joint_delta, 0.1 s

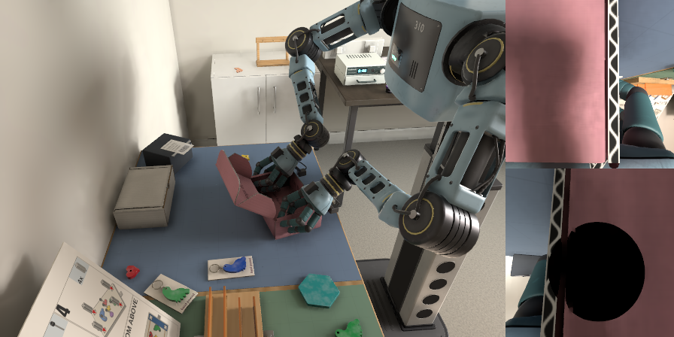R joints 62 29 -119 105 -8 -65 19, 450 -51 32, 75 18 -64, -24 97 -1, 4, tips 18 -10 130, 19 11 128, -19 11 127, -19 -10 129. L joints 30 35 -92 112 -24 -91 16, 396 127 46, 78 21 -59, -26 96 -1, 11, tips 18 14 128, 19 -14 128, -19 -7 126, -19 13 129. Torso joints 783. Base. Camera 507 770 690, -4 -81 -59, -100 6 -2

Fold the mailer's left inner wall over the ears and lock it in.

R480496492480450501530496t501511495i500493497m500491496r500508497 L499497500480507517503489t500495498i500515494m500508497r500485494 T498 B500500500
